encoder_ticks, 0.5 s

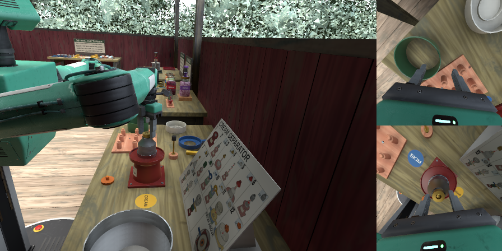R joints 105 20 -95 105 -76 86 -146, 501 1 192, 0 -1 -100, 77 -64 0, 48. L joints 110 83 -117 115 89 -83 73, 462 469 78, 0 0 -100, 66 -75 0, 67. Torso joints 495. Base. Camera 532 -791 537, 15 92 -37, 99 -13 6
3247,2270,962,3242,1180,3031,389,48,3300,2989,716,3360,3060,1109,2882,67,495,0,0,2048

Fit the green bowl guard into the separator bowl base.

3246,2271,962,3241,1181,3031,387,0,3300,2988,716,3360,3060,1109,2883,67,495,0,0,2048
